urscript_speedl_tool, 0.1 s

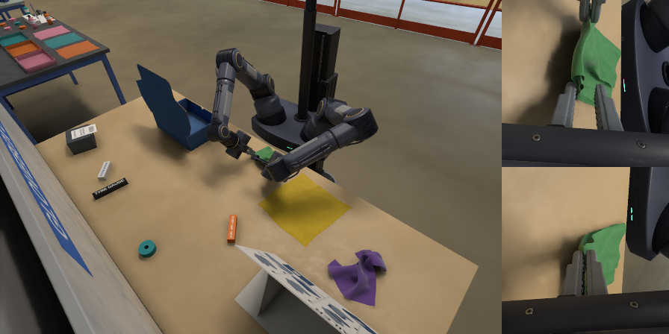R -51 837 944, 54 78 33, 56 -62 55, 2. L 28 839 870, -11 61 79, 56 -62 55, 21. Base. Camera 1675, -4 70 71, 100 6 0

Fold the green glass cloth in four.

speedl(in_tool([0.000, 0.000, 0.000, 0.00, 0.00, 0.00]), a=5) # right
rq_move(255) # right
speedl(in_tool([-0.030, -0.007, -0.114, 0.00, 0.00, 0.00]), a=5) # left
rq_move(207) # left
set_base([0.000, 0.000, 0.00])
